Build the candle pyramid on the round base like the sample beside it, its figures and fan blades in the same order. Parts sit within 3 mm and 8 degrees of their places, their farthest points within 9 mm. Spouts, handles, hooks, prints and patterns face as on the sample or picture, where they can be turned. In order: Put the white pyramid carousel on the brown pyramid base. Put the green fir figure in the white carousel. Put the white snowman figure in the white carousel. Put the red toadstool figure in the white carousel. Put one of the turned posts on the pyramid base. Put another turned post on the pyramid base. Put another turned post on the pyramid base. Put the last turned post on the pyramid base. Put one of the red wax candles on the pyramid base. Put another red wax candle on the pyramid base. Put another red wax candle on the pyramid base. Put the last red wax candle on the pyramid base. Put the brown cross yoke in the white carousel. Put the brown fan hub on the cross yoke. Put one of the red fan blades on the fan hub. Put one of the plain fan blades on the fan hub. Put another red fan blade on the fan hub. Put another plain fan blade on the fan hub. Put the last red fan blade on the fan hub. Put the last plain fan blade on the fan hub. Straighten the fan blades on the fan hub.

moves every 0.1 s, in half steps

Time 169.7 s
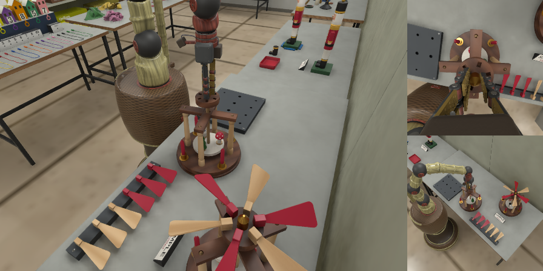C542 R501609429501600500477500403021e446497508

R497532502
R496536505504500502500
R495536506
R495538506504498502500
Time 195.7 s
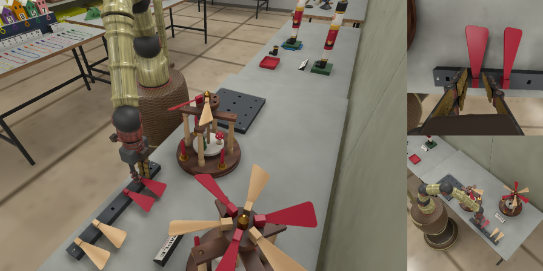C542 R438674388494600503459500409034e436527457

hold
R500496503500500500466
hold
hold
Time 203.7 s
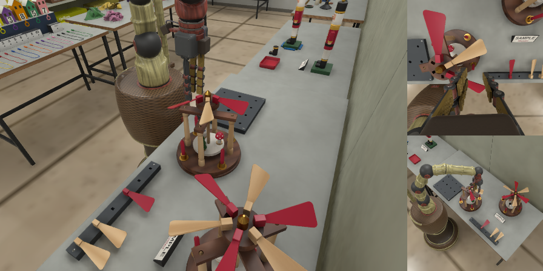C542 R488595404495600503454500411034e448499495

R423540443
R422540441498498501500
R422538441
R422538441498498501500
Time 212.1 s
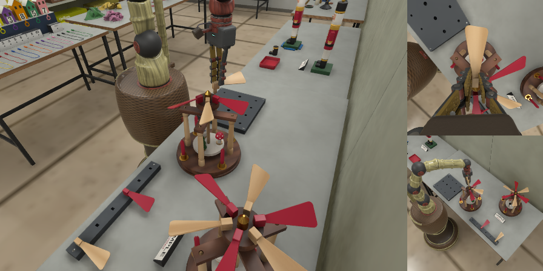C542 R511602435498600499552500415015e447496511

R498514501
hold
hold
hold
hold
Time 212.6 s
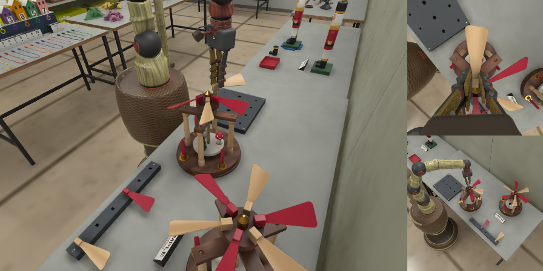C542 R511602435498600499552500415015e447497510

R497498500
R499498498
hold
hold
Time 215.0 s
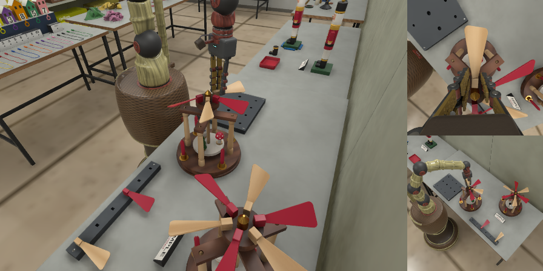C542 R512609435496600495552498415025e449498509

R497470502
R493448498500500500509
R469438479500508500500
R440446458502518499500
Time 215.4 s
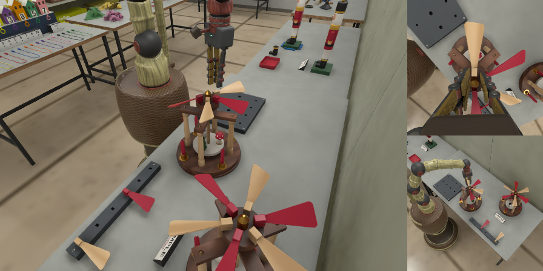C542 R507599432496600495549498413023e446496511

R421464442502522499500
R412482434501522502500
R409494434500522503500
R409498434500522503500
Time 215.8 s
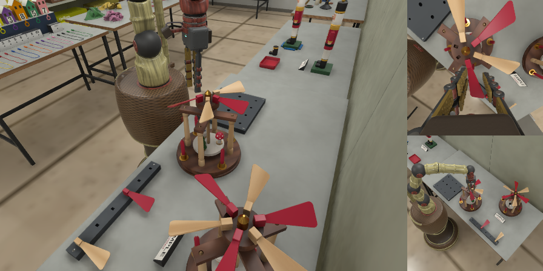C542 R489596418496600497534499406034e443496509

R410498435500522503500
R410498435500522503500
R409496437498520501500
R409496437498520501500
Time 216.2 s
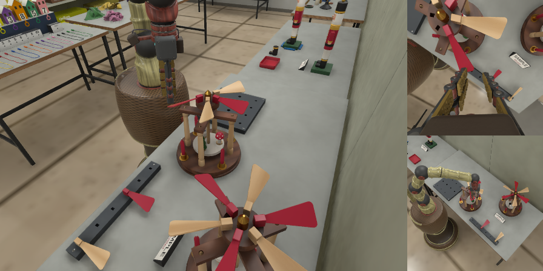C542 R469595404496600499518500402034e441497501

R410496435500522503500
R410498435500522503500
R410498435498520504500
R409500437498520504500
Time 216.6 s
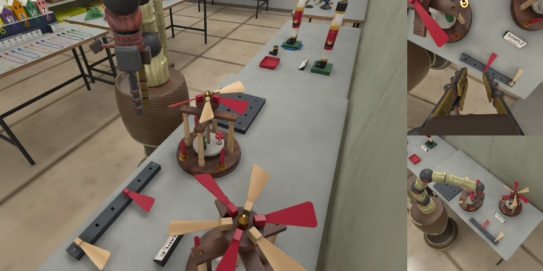C542 R450595389494600500503500400034e438500491

R411506437498522501500
R415516439498524501500
R423540446498524501500
R435566454498522501500
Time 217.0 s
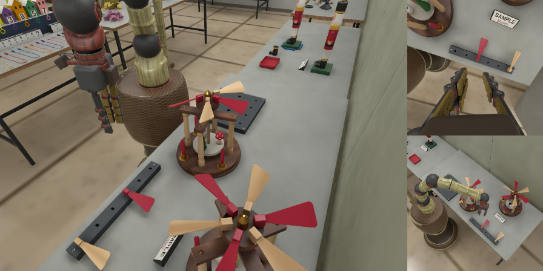C542 R432602376495600501485501401034e433505478

R457588470500520503500
R478602484500518503500
R492608496498514501500
R500610503498512501500
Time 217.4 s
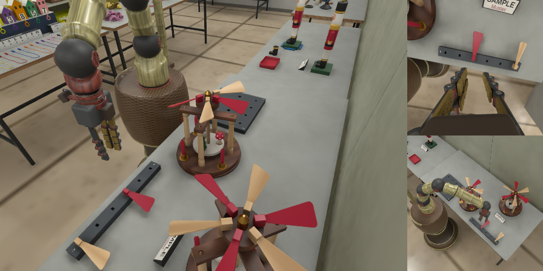C542 R428624372494600503473501404034e431512468

R501610504498512501500
R501610502498512501500
R500610503497512500500
R501608504497512500500
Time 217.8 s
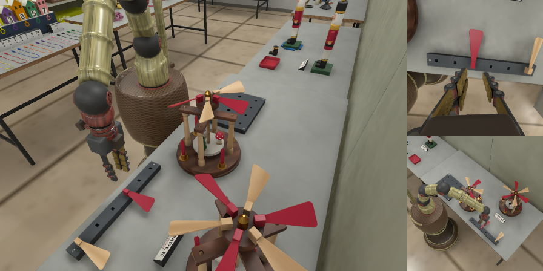C542 R428649372494600503464501407034e431520459

R501596504500512500500
R501578504500510500500
R500544503
hold
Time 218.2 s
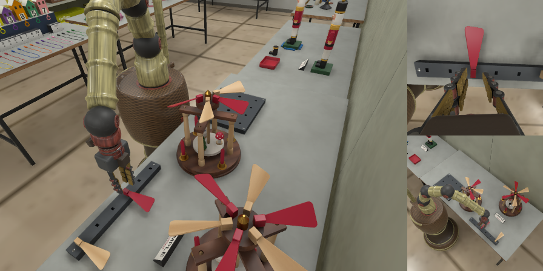C542 R428663372494600504459501409034e431528452

R500494503
hold
hold
hold
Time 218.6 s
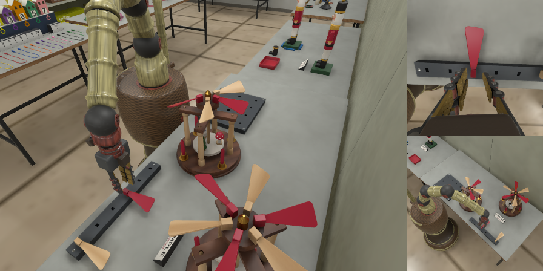C542 R428663372494600503459501409034e431528452

R504518505
R509538508
R506548508
R502542503
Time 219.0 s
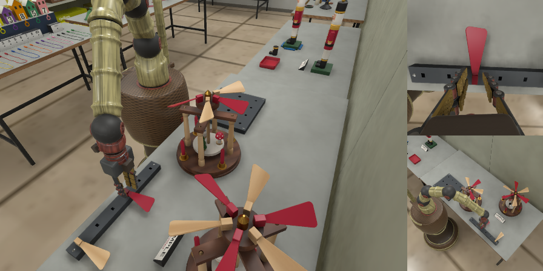C542 R429671373494600503459501409034e432531450

R501524504
hold
hold
R498496504498500501466
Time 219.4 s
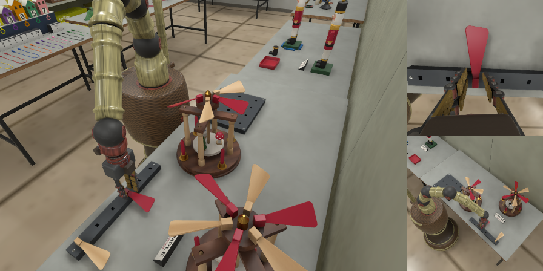C542 R429673373494600503459500409034e432533449

hold
hold
hold
hold
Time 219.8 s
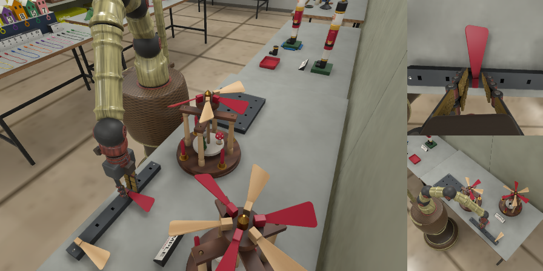C542 R429674373494600503459500409027e432533449

hold
hold
hold
hold
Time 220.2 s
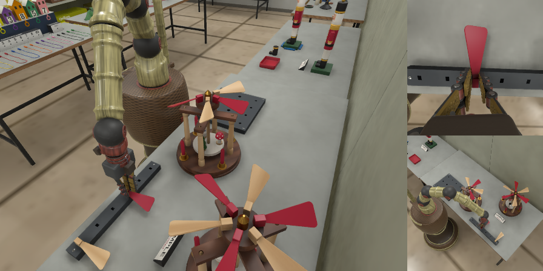C542 R429674373494600503459500409015e432533449

hold
hold
hold
hold
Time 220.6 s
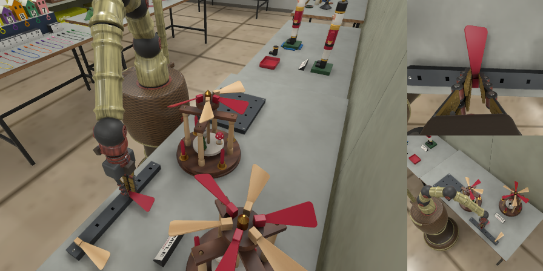C542 R429674373493600502459500409015e432533449

hold
R501484502
R501472502
R501460502
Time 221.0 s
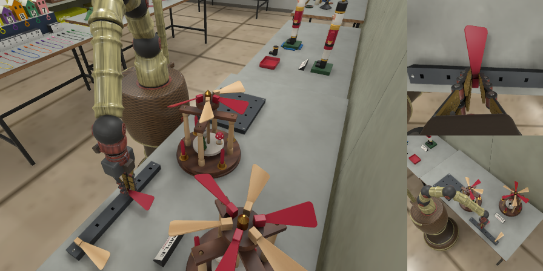C542 R429670373493600503459500409015e432532450

R502456506499498498500
R502442529499486498500
R498428557502472499500
R498424580500464500500
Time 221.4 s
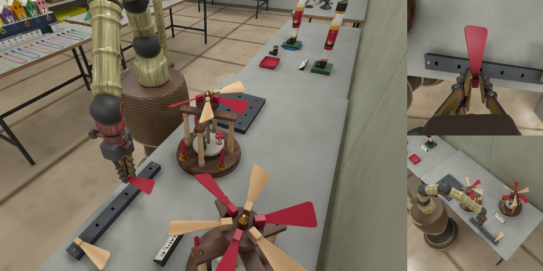C542 R430658381494600501472499404015e432523459

R499434594502462499500
R498444600502462499500
R498448600502462499500
R498448602503462500500
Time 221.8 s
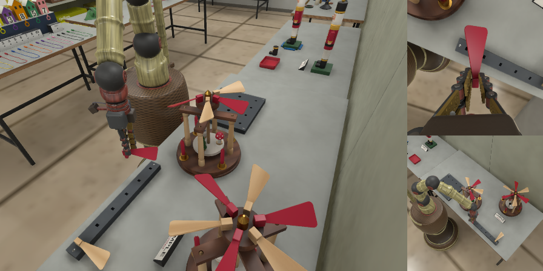C542 R430646402495600499501499400015e432509479

R499448604503462500500
R503446603502460499500
R509444601502458499500
R522440594504454499500
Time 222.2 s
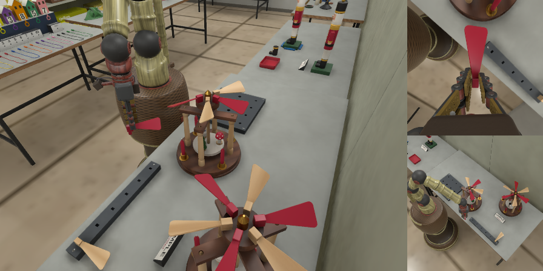C542 R431634424496600497531499405015e432500504

R534436587504452499500
R550434575502452499500
R563432565502450499500
R577434552504450499500
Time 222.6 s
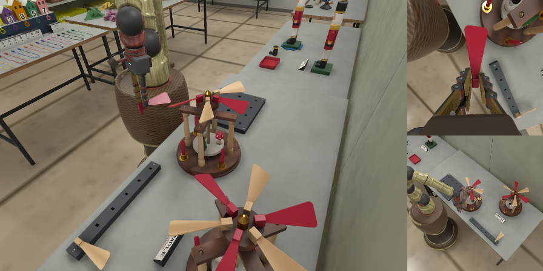C542 R443621439496600496563499422015e432496527

R587436534503452498500
R595440518505454496500
R599442507505456496500
R600444499502458496500
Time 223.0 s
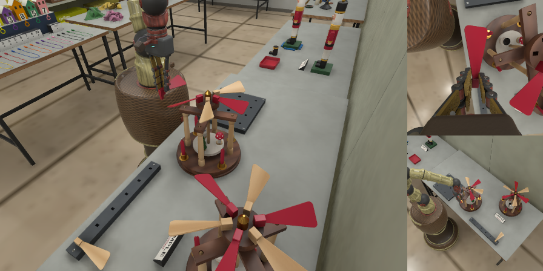C542 R463608443497600497585501447015e430495533

R601446493502460496500
R601448493500462497500
R604450494500460497500
R606458494502456496500
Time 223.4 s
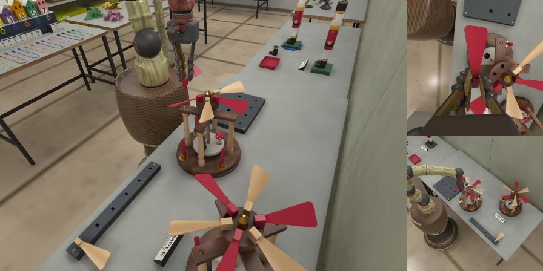C542 R485598442499600497597500475015e432494528

R604474494503456498500
R581512494502460499500
R555540496500466497500
R526532498500480497500
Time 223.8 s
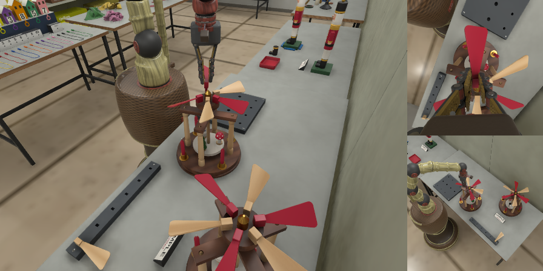C542 R501602441500600498600501502015e439494519

R506508501500492497500
R498498501
hold
hold
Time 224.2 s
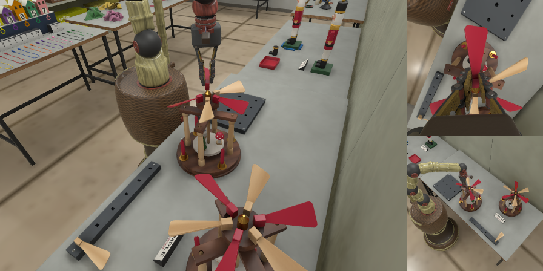C542 R501602441501600498600499504015e440494518

hold
hold
R500496500
hold
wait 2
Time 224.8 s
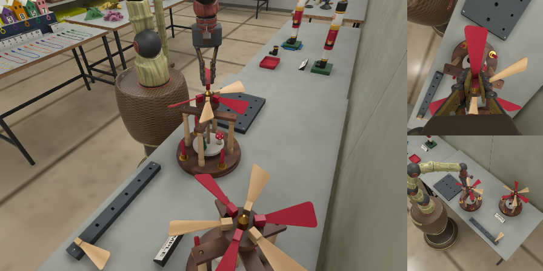C542 R502603441501600499600500504015e440495518

R497502502499500498500
R495506504498498497500
R495510504
R497510502
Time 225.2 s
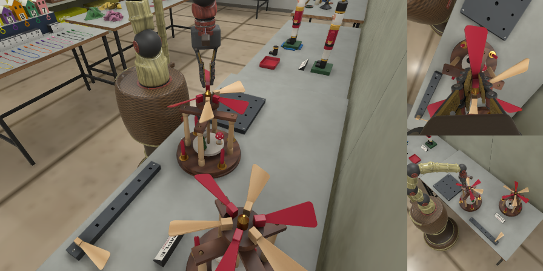C542 R501605441502600497600498505015e439495518

R498514501
R500516503497502500500
R500518503494502499500
R497520502
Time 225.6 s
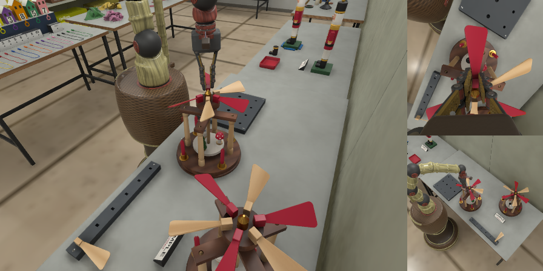C542 R501607441502600495600498504015e440495518

R497522502
R497520500501502502500
hold
R497510502503500500500
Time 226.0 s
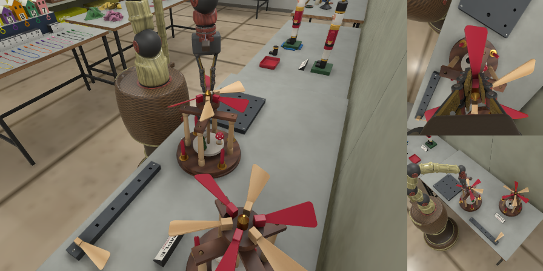C542 R501610441502600494600498503015e440495518

hold
hold
R497504500
R498498501500500500510
R498498501500500500508
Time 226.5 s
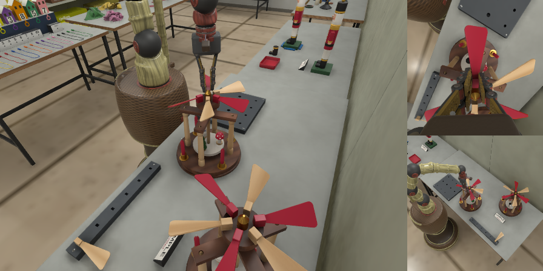C542 R502610441502600494600498503015e440495518

R497498502
hold
hold
hold
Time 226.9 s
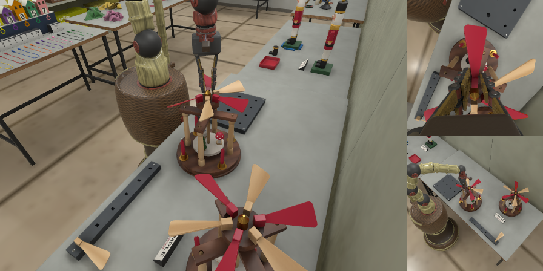C542 R501610441502600494600498503023e440495518

R497492502
R498470501
R497444500500502500511
R491418492500512500500
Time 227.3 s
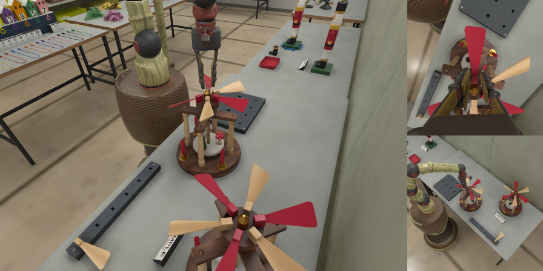C542 R501604441502600494600498503023e438494520

R480408480500522500500
R460422458500532500500
R441450437501540502500
R433486423501540502500
